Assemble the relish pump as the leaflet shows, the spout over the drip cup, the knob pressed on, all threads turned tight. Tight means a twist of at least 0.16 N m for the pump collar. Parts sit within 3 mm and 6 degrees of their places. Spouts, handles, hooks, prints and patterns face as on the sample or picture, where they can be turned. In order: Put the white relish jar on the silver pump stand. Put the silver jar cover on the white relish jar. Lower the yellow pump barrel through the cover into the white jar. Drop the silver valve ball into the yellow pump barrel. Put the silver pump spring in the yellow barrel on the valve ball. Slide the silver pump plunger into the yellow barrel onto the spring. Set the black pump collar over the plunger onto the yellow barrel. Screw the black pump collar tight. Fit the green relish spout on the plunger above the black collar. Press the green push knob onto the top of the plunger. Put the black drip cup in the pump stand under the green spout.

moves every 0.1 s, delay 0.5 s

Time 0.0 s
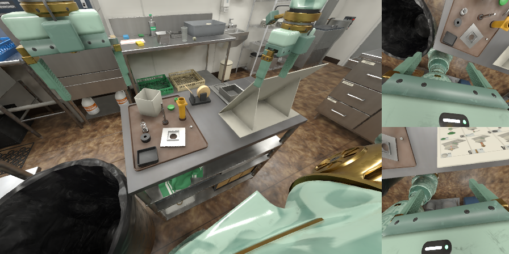C547 R562548340500600500586500551110e602484281 L450539309500600499586500550110e413498248 E470547

hold
B500499500
L500500499 B500496500
B499492500
R501500500 B498488500
B498483500
L501499500 B498479500
B498476500
B497472499
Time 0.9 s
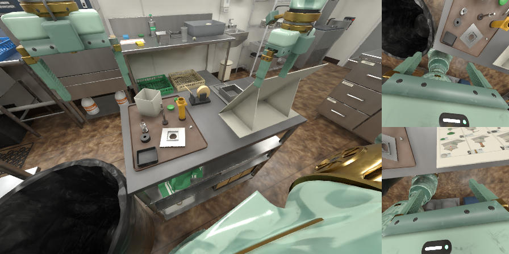C547 R562548341500600500586500551110e602484281 L450539309500600499586500550110e413498248 E470547

B497469499
B496465500
B496462500
B495459500
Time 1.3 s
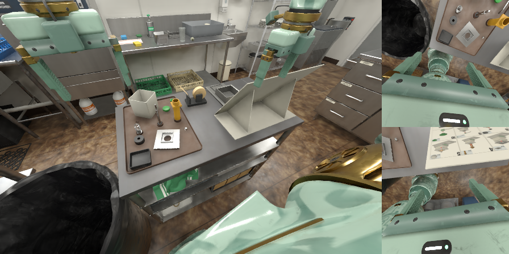C547 R562548341500600500586500551110e601484280 L450539309500600499586500550110e412498248 E470547

B495457500
B495454499
B495451499
B495449499
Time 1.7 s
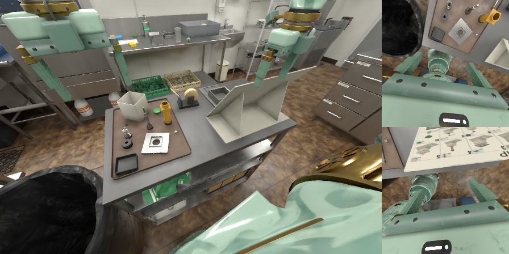C547 R562548341500600500586500551110e602484281 L450539309500600499586500550110e413498248 E470547

B495449500
B495447500
B494446500
B494445499
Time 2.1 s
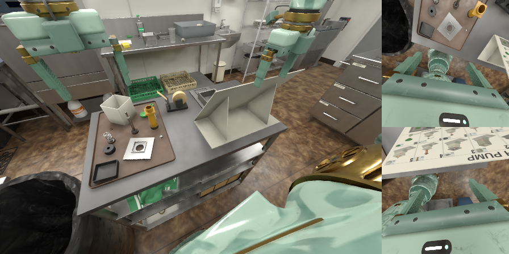C547 R562548341500600500586500551110e602484281 L450539309500600499586500550110e413498248 E470547

B494445499
B494444499
B494445500
B495446500
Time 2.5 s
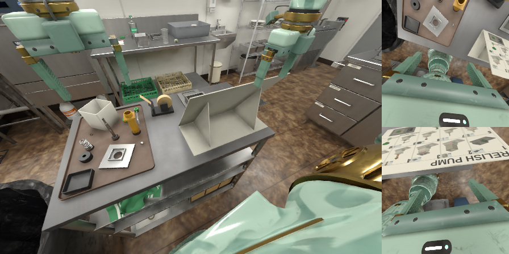C547 R562548341500600500586500551110e600484280 L450539309500600499586500550110e411498247 E470547

B495447500
B494448499
B494450499
B495452499
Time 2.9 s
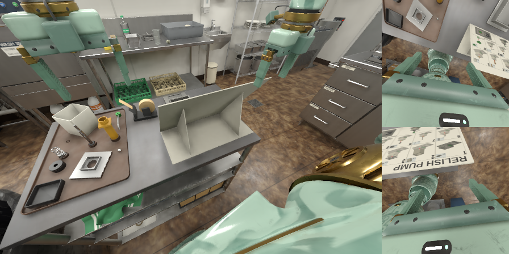C547 R562548341500600500586500551110e599484280 L450539309500600499586500550110e411498247 E470547

B495453500
B495456500
B496459500
B496462500
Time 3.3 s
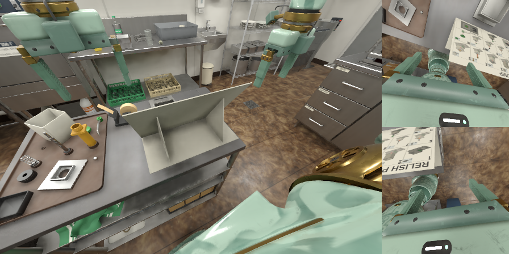C547 R562548340500600500586500551110e600484280 L450539309500600499586501550110e411498247 E470547

B496465500
B497469499
B497471499
B497475500
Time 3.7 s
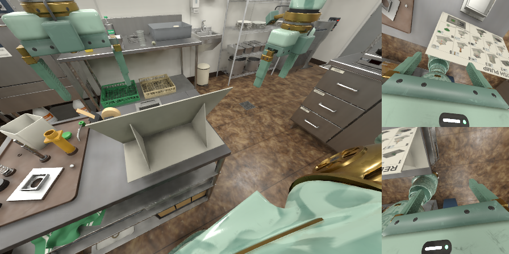C547 R562548341499600500586500551110e602484281 L450539309500600499586501550110e413498248 E470547

B498479500
B499484500
B499487500
B499491500
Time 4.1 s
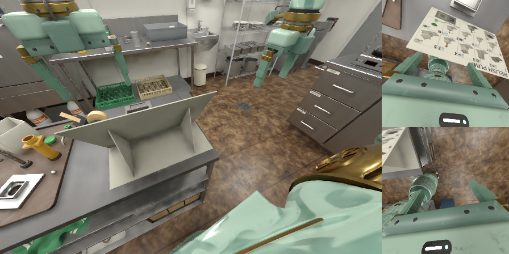C547 R562548341499600500586500551110e600484280 L450539309500600499586501550110e412498248 E470547

hold
B500498500
B500497502
B499494505
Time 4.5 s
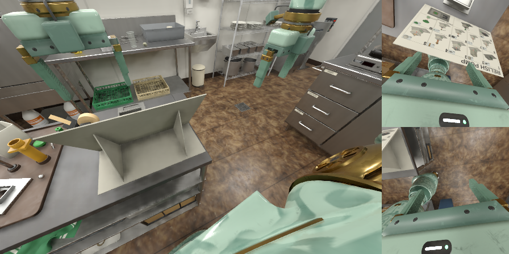C547 R562548341500600500586500551110e602484281 L450539309500600499586501550110e413498248 E470547

B499491508
B499488511
B499486513
B498483516
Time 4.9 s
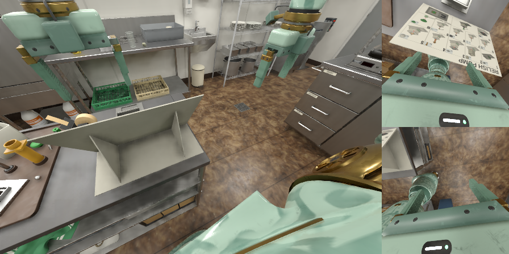C547 R562548341500600500586500551110e602484281 L450539309500600499586500550110e413498248 E470547

B498480518
B498477521
B498474523
B497472525
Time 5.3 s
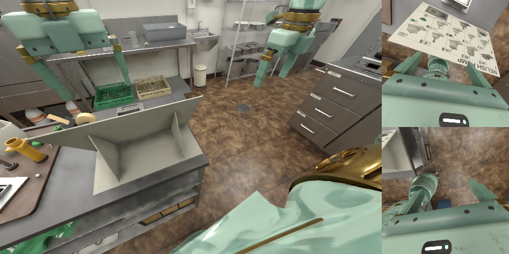C547 R562548341500600500586500551110e602484281 L450539309500600499586500550110e413498248 E470547

B497469527
B497466530
B498464532
B497462534
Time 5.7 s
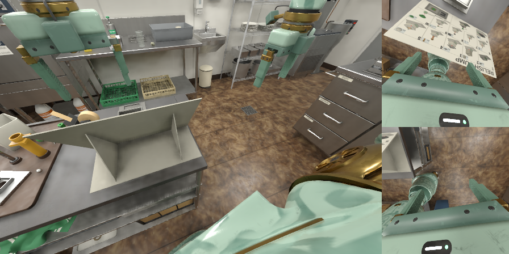C547 R562548341500600500586500551110e601484280 L450539309500600499586500550110e412498249 E470547

B497460536
B497458537
B497456539
B497454541
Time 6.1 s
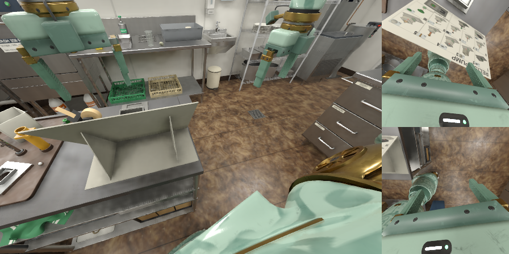C547 R562548341500600500586500551110e602484281 L450539309500600499586500550110e413498248 E470547

B497452543
B497450544
B496450545
B496449546
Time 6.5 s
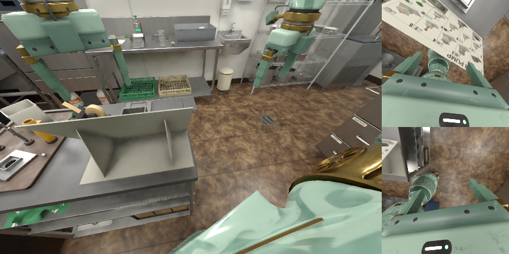C547 R562548341500600500586500551110e602484281 L450539309500600499586500550110e413498248 E470547

B497447547
B497446548
B497446548
B496444550
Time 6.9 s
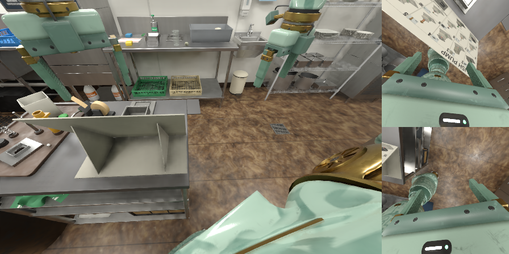C547 R562548341500600500586500551110e601484278 L450539309500600499586500550110e411498249 E470547

B496444550
B497444550
B497443551
B497443550
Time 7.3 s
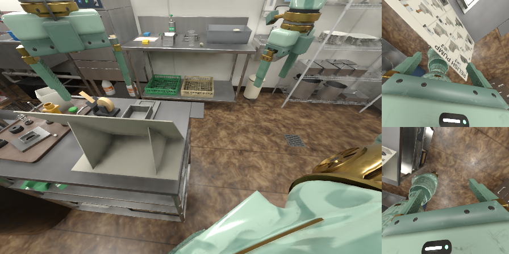C547 R562548341500600500586500551110e602484281 L450539309500600499586500550110e413498248 E470547

B496443550
B496443551
B496445550
B497445549
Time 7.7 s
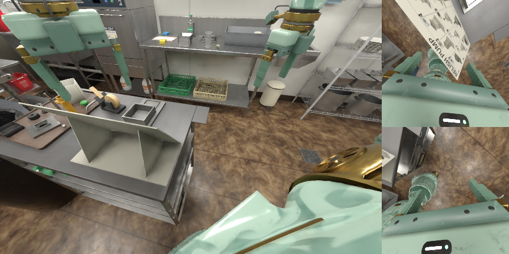C547 R562548341500600500586500551110e602484281 L450539309500600499586500550110e413498248 E470547

B497446548
B497446547
B497447547
B497448546
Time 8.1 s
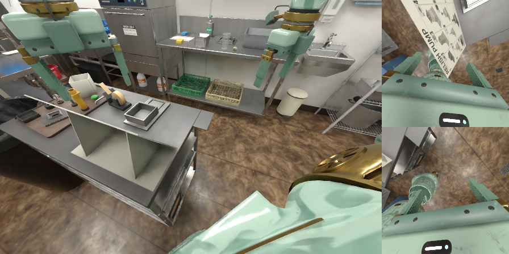C547 R562548341500600500586500551110e600484278 L450539309500600499586500550110e411498249 E470547

B496450545
B496452544
B497453543
B497454540
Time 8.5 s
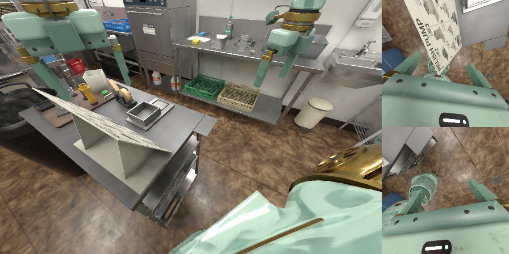C547 R562548341500600500586500551110e601484278 L450539309500600499586500550110e411498249 E470547

B497456538
B497458537
B497460536
B497462534
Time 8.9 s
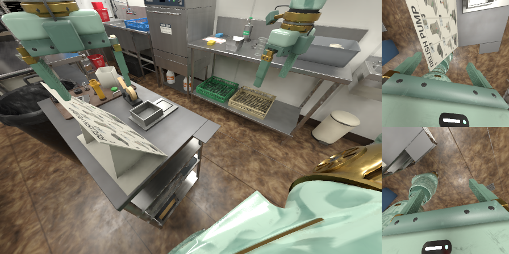C547 R562548341500600500586500551110e602484281 L450539309500600499586500550110e413498249 E470547

B497465531
B498467529
B498470527
B498472525
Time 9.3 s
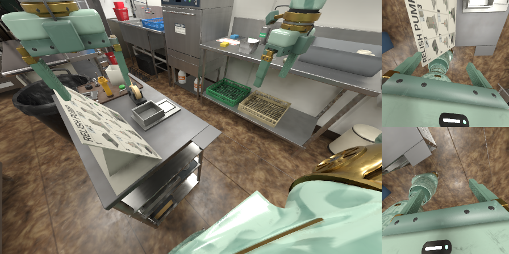C547 R562548341500600500586500551110e602484281 L450539309500600499586500550110e413498248 E470547

B497475523
B498477520
B498481517
B499483515
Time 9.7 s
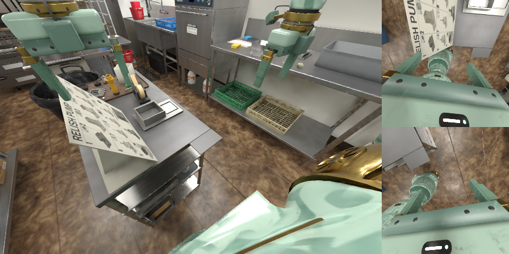C547 R562548341500600500586500551110e602484281 L450539309500600499586500550110e413498248 E470547

B499486513
B499489510
B499492507
B499495504
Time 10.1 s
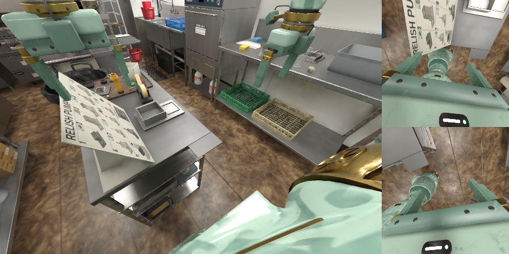C547 R562548341500600500586500551110e601484280 L450539309500600499586500550110e412498248 E470547

hold
B500498502
B500496504
B499493506
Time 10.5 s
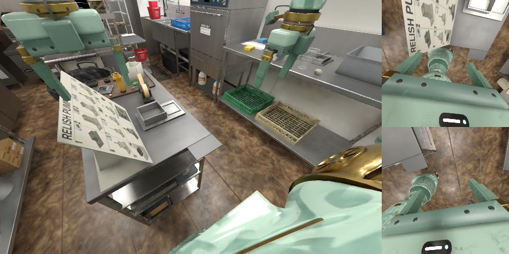C547 R562548341500600500586500551110e602484281 L450539309500600499586501550110e413498248 E470547

B499491508
B499488510
B499485513
B498482516
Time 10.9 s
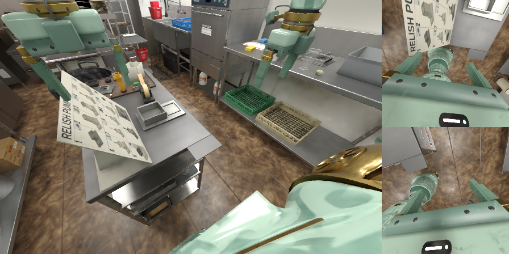C547 R562548341500600500586500551110e602484281 L450539309500600499586500550110e413498249 E470547

B498479519
B498476521
B498473523
B497471525
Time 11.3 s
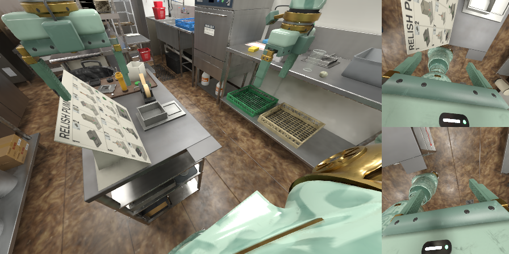C547 R562548341500600500586500551110e602484281 L450539309500600499586500550110e413498248 E470547

B497469527
B497466529
B497464532
B497462534
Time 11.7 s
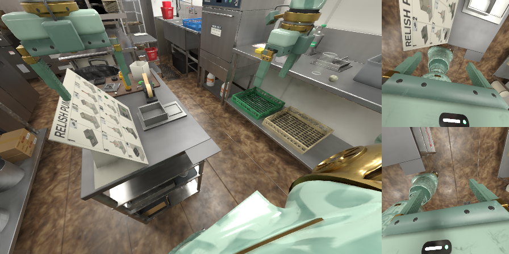C547 R562548341500600500586500551110e602484281 L450539309500600499586500550110e413498248 E470547

B497460535
B497457537
B497455539
B497454540
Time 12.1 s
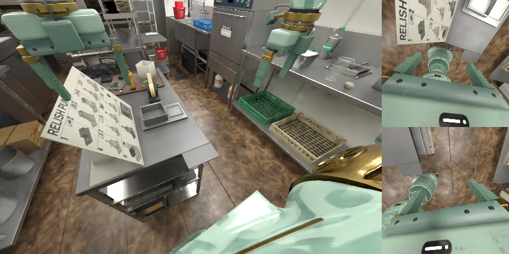C547 R562548341500600500586500551110e602484281 L450539309500600499586500550110e413498248 E470547

B497453541
B497451543
B497449545
B497448545
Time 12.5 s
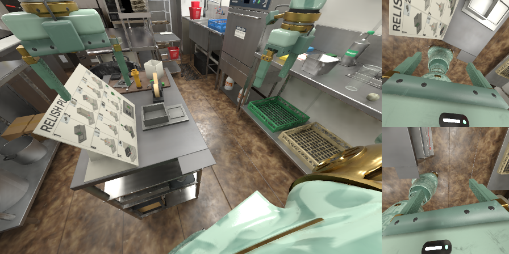C547 R562548341500600500586500551110e601484279 L450539309500600499586500550110e412498249 E470547

B496447546
B496446547
B497446548
B497445548
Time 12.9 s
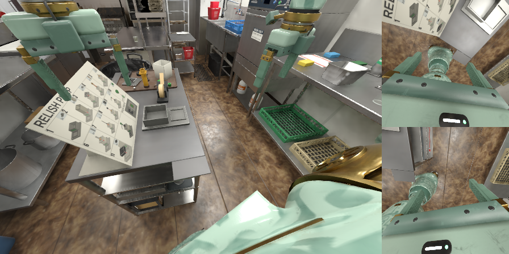C547 R562548341500600500586500551110e602484281 L450539309500600499586500550110e413498248 E470547

B497443549
B496443549
B496443550
B496444549
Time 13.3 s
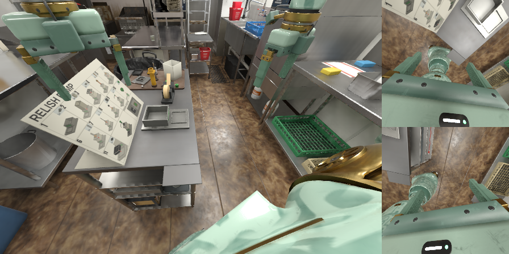C547 R562548341500600500586500551110e602484281 L450539309500600499586500550110e413498248 E470547

B497444549
B497444549
B497444549
B497445548
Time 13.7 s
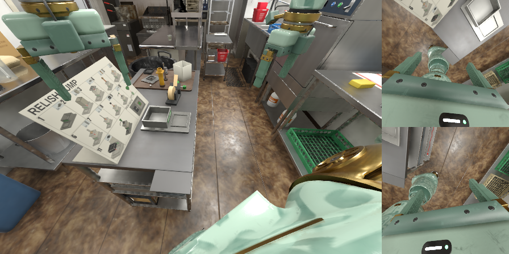C547 R562548341500600500586500551110e602484281 L450539309500600499586501550110e413498248 E470547

B496445548
B496446547
B497448546
B497449545
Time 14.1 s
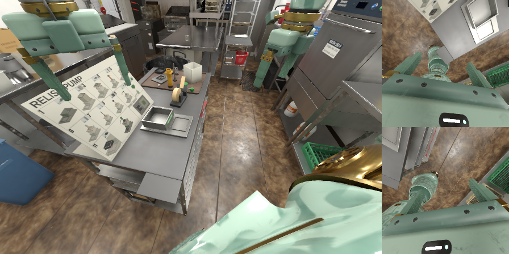C547 R562548341500600500586500551110e602484281 L450539309500600499586500550110e413498248 E470547

B497450544
B496451542
B497453541
B497454540
